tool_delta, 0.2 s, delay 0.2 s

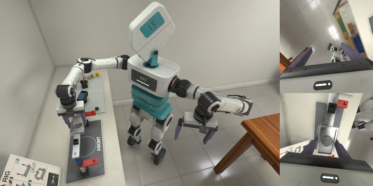R -333 729 519, 0 100 0, 97 0 25, 72. L 274 640 388, 0 100 0, -99 0 15, 128. Base. Camera 989, 3 67 74, 100 -4 0

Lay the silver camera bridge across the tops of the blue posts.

R500500501500500500518 L500500500 B500500500
